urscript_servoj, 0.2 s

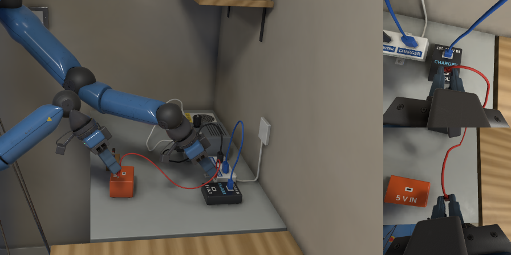R joints -18 -17 141 -18 -93 -5, 409 -185 128, 57 -15 -81, 19 -93 31, 11. L joints -39 49 42 -26 -63 45, 698 -169 101, 61 1 -79, 1 -100 0, 15. Torso joints 655. Base. Camera 356 -1398 782, 20 90 -39, 98 -19 7
servoj([-0.3072, -0.2974, 2.4651, -0.3193, -1.6177, -0.0919]) # right
rq_move(224) # right
servoj([-0.6759, 0.8580, 0.7298, -0.4521, -1.0922, 0.7908]) # left
rq_move(216) # left
set_torso([0.655])
set_base([0.000, 0.000, 0.0000])

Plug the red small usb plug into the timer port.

servoj([-0.3075, -0.2859, 2.4796, -0.3203, -1.6424, -0.1004]) # right
rq_move(253) # right
servoj([-0.6757, 0.8551, 0.7558, -0.4469, -1.1124, 0.7794]) # left
rq_move(255) # left
set_torso([0.630])
set_base([0.000, 0.000, -0.0003])
